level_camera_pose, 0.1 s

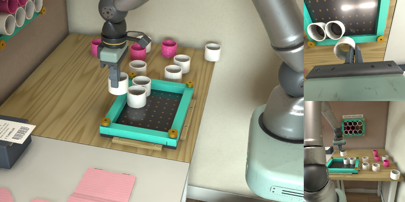R -87 632 1044, 0 100 0, -23 0 -97, 4. Camera 747, 1 55 83, 100 -3 0
R478658511500600500477500403004

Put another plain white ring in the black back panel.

R485659505500600500477500403000
